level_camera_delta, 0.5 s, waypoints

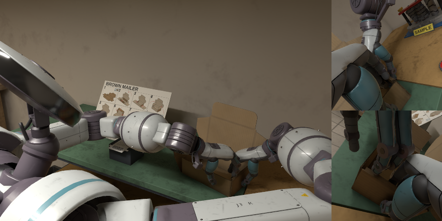R 311 596 875, -3 100 3, -75 -4 66, 5, tips 22 49 151, 30 74 153, 6 74 153. L 226 544 827, 25 95 21, -89 31 -33, 59, tips 21 -18 153, 29 -98 154, 6 -97 155. Base. Camera 1470, 1 34 94, 100 -3 0

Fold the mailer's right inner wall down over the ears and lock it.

R500501500500500500496t504520492i500482492m501490495 L497520501500500501499t500500500i500501500m500500500 B500500500
